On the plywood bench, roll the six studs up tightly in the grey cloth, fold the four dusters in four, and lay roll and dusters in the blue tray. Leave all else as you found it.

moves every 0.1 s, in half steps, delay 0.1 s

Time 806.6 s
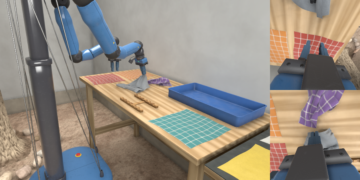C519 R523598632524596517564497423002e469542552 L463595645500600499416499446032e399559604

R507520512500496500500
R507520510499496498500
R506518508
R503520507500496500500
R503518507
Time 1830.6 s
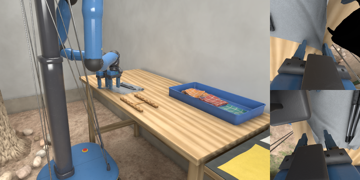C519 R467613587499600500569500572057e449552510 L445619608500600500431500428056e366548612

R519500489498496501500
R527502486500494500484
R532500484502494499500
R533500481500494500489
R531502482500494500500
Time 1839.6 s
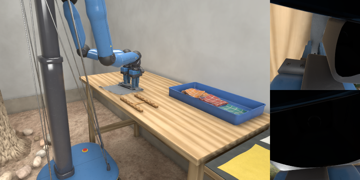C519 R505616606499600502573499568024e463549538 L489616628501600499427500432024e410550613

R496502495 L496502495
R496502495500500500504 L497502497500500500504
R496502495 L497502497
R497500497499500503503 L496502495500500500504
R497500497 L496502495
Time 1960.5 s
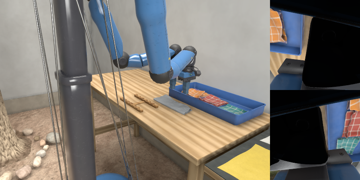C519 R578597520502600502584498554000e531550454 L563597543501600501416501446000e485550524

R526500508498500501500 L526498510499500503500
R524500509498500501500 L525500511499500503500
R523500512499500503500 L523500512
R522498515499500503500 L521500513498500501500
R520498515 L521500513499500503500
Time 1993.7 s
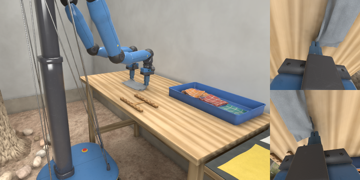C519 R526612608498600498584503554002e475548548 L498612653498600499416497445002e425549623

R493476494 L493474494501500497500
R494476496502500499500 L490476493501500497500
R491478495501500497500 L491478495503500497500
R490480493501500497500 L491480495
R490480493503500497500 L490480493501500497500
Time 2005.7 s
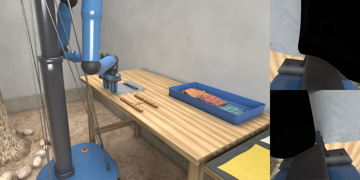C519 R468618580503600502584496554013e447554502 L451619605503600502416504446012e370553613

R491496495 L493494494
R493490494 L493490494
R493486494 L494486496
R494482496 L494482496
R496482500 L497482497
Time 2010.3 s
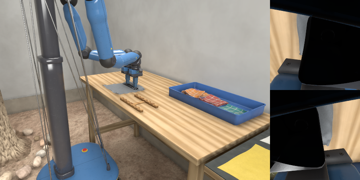C519 R505616606498600499584502555000e464553540 L490616629498600499416498446000e413553614

R516500511 L516498511
R518498512 L517498510
R517498510 L517500510
R516498512 L518500512
R516500511 L516500511
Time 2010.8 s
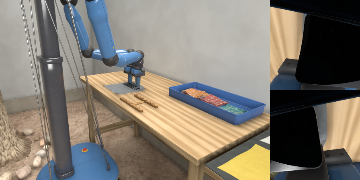C519 R510615609498600499584502554000e467551544 L495616632498600499416498445000e418552616

R516500511 L516498511
R516500511 L516500511
R516500511 L516500511
R515498509 L515498509
R514498507 L512500508
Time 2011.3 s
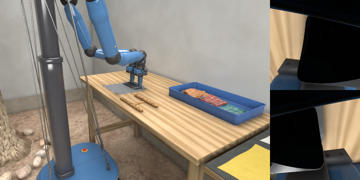C519 R514616613498600499584503555000e470549548 L499616635498600499416498446000e423550617

R512500508 L512500508
R510498509 L512498508
R510500507 L509498505
R509500505 L506500504
L505500502
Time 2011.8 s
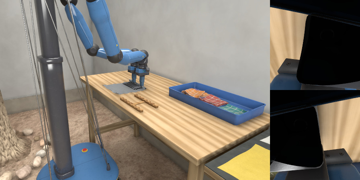C519 R518616615498600499584502555000e473548551 L503616638498600499416498445000e426549619

hold
L500498500
hold
hold
R501502502 L501502502
R503502503 L503504503
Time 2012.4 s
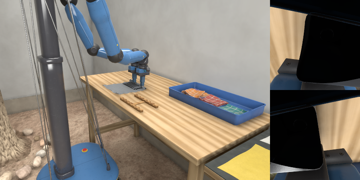C519 R518616615498600499584502555000e473547551 L503616638498600499416498445000e427548619

R509504505 L509504505
R509504505 L509504505
R509504505 L509504505
R510504507 L510504507
R512504508 L512502508
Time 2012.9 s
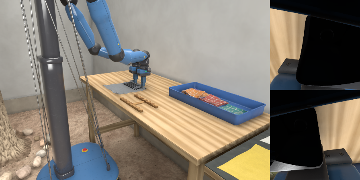C519 R520617616498600499584502555000e475546553 L505617639498600499416498445000e429547620

R512502508 L512502508
R514502507 L513502510
R515500509 L513502510
R510500509 L510500507
R506500504 L506500504
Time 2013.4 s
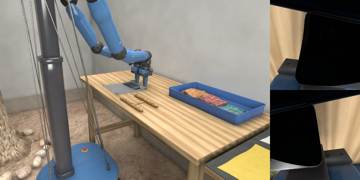C519 R524618619498600499584503554000e478544556 L509618642498600499416498445000e434545621

R503494503 L505494502
R500488500 L503488501
R500482500 L500482500
R499480498 L497478499
R500482500 L497482499
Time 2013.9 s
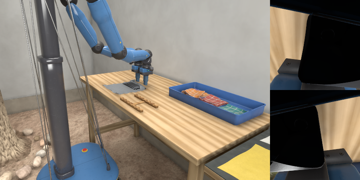C519 R525615619498600499584502555000e479543557 L510615642499600499416498445000e435545622

R499488498 L499486498
R495494493 L493492499
R490498487 L484498498
R484500479 L474500496
R482500475 L469500494
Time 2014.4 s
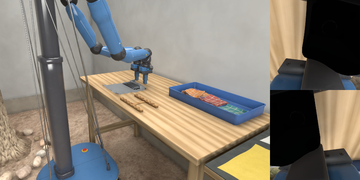C519 R523613617498600499584502555000e477545555 L507613642498600499416498445000e432546621

R483500477 L472500495
R486500482 L479502496
R492504491 L488504497
R499506498 L495506498
R500508500 L500508500
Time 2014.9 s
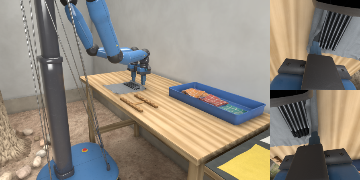C519 R520613612498600499584502555000e473548550 L501613641499600499416498445000e426549620

R500506500 L500508500
hold
R499500498
hold
hold
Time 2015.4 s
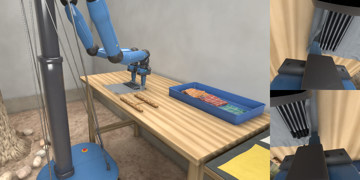C519 R520614612498600499584502555000e473548550 L501614641499600499416498445000e426549620

R497494499
R497488499
R495486498
R493488494
R489494490
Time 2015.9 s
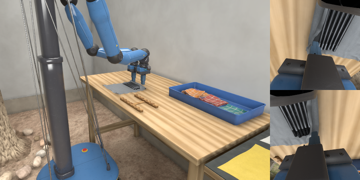C519 R519612612498600499584502555000e473548549 L501614641498600499416498445000e426549620

R489498485 L500500500
R485500476
R482500469
R480502465
R479502463
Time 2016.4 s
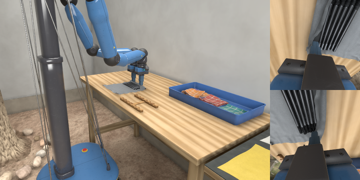C519 R515612606498600499584502555000e469551543 L501615641498600499416498445000e426549620

R480502465
R482502469
R487504475
R491504484
R494508492 L501500497
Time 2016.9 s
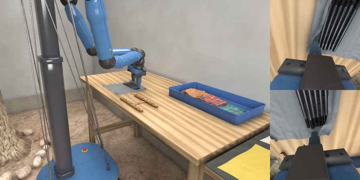C519 R511613597498600499584502555000e463554535 L501614641499600499416498445000e426549620

R497512499 L503500497
R500518500 L505502496
R500520500 L508502494
R499518498 L508502494
R500512500 L508500494
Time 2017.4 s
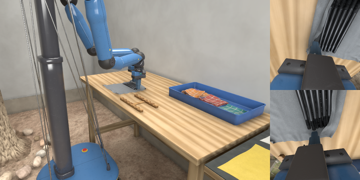C519 R510617597498600499584502555000e462554535 L503615640498600499416498446000e427549619

R500508500 L506502493
R503502501 L505502496
R506498504 L502504499
R510498507 L500506500
R512500508 L500508500
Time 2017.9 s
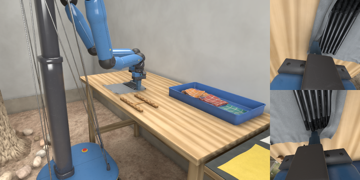C519 R511618597498600499584502555000e463554535 L504616639499600499416498445000e428548619

R513500510 L500508500
R515500509 L500508500
R517500510 L500506500
R518500512 L499504498
R518498512 L497504499
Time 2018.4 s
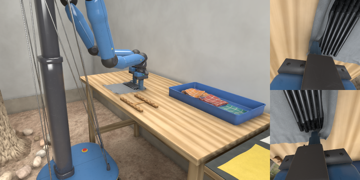C519 R515618600498600499584502554000e466553539 L504618639499600499416498445000e428548619

R519498514 L498504501
R518500512 L501502502
R519500514 L505500502
R518500512 L506500504
R518498512 L509500505
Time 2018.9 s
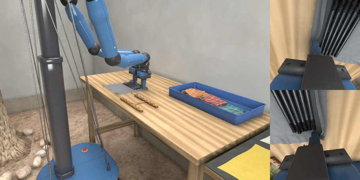C519 R520618604498600499584502555000e470551543 L505619639498600499416498445000e429548620

R517498510 L510498507
R516500511 L510500509
R516500512 L512500508
R515500513 L512500508
R515498515 L513500510502500499500
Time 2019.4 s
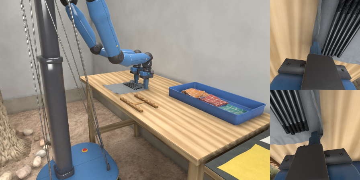C519 R525618607498600499584503554000e474549547 L507619641498600499416498445000e432546621

R515498515 L515500509
R516500517 L515500509
R516500517 L516500511
R516498517501500497500 L516500511
R516500517 L515498509501500497500
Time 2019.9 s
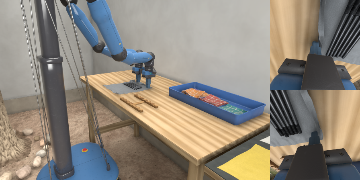C519 R530618611498600499584502555000e479545552 L512619644499600500416499445000e437543622

R514500518 L512498508
R514498516502500499500 L513498510
R512498517 L515498509
R511500515 L512500508
R512498512 L511500506
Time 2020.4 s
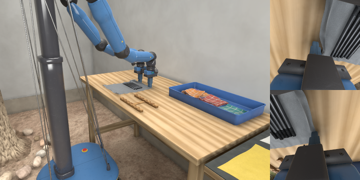C519 R534618616499600500584501555000e483542557 L515619646500600500416500445000e441540624

R509500511 L510500507
R508500509501500497500 L507498506
R506498508 L506498504
R504498505 L506498504
R503494503 L503496503
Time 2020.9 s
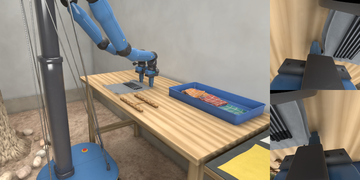C519 R536618619500600500584500555000e485539560 L518619648500600500416500445000e444538625

R503490501 L503490501
R503484501 L503482501
R503480501 L501478502
R501480502 L500480500
R500484500 L500484500
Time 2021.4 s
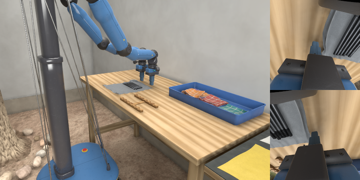C519 R537615619500600500584500555000e486539560 L519615648500600500416500445000e444538626

R500492500
hold
hold
hold
R497496499 L499494503
R494492496 L495488504
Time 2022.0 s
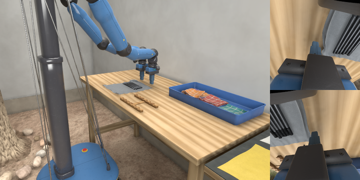C519 R537613619500600500584500555000e486539560 L519613648500600500416500445000e444538626

R490490493 L494482507
R488490492 L493482510
R486490493 L491482510
R486492493 L491486510
R483498492 L490490511
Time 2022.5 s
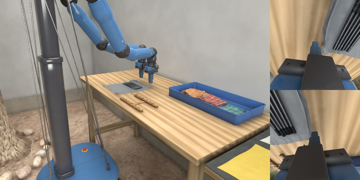C519 R534611618500600500584500555000e483542557 L517609650500600500416500445000e442539626

R479500496499500503500 L486492513500500500510
R471500499 L481494512500500500507
R466500502497502503500 L477494512500500500508
R459500505 L473494512
R456500508498500505500 L471494513500500500505
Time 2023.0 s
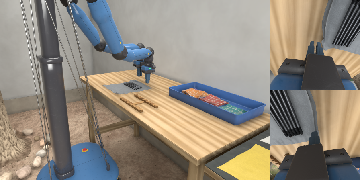C519 R528611617498600499584502554000e479544555 L513607654500600500416500445005e438542627

R452502510496500506500 L468494512
R453500512496500506500 L466494513500500500504
R451500513496500506500 L464496512
R451502513496500506500 L464496512500500500505
R455502513496500506500 L463496510
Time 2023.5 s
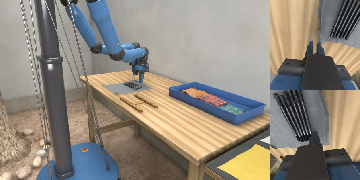C519 R515611620494600496584508554000e475545556 L504606657500600500416500446014e430546626

R459502511498500505500 L463496510500500500504
R464502512498500505500 L466498508
R469502509 L468498507501500502504
R478502505499500503500 L470498507
R486502502 L472498506
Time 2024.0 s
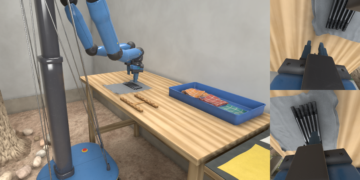C519 R504612623489599493584513554000e472545558 L494605660500600500416500446027e422550625

R492504501 L476498506
R496506500 L480500504
R499510498 L488500503
R499512498 L496500502500500500503
R499510498
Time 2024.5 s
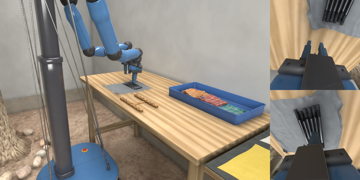C519 R502613623489599493583514554000e471545558 L488604661500600500416500446027e418551624

R500508500
R500506500
R500504500
hold
R500502500
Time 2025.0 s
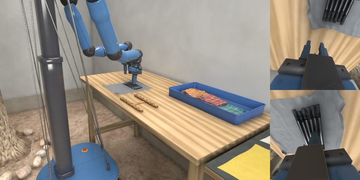C519 R502616623489599493583514553000e471545558 L488605661500600500416500446030e418551624

hold
hold
hold
hold
hold
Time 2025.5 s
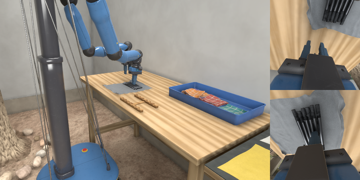C519 R502616623489599493583514554000e471545558 L488605661500600500416500446030e418551624

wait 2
R500502500
hold
R502502499498500501500
R503502503
R505502502
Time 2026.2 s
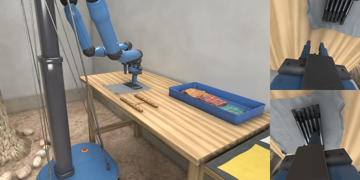C519 R502616624488599492583514553000e472545558 L488605661500600500416500446030e418551624

R505504502
R506504504
R506502504
R506502504
R508502503
